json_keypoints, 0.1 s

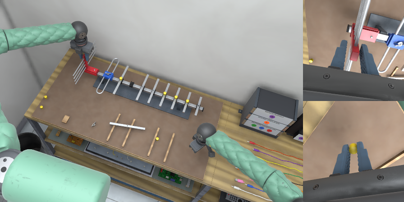R 672 -220 90, 0 0 -100, -93 38 0, 15. L 772 550 208, 0 0 -100, 18 -98 0, 26. Camera 48 -202 1455, 47 20 -86, 50 -86 7
{"right": {"points": [672.8, -219.7, 209.8, 688.7, -226.6, 89.8, 656.2, -213.5, 89.8]}, "left": {"points": [772.5, 550.1, 328.0, 776.5, 527.5, 208.0, 768.1, 572.3, 207.9]}}

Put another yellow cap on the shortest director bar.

{"right": {"points": [716.3, -200.6, 233.3, 726.0, -204.9, 113.4, 707.7, -196.9, 113.3]}, "left": {"points": [772.6, 549.7, 350.4, 776.7, 527.0, 230.5, 768.4, 571.9, 230.4]}}
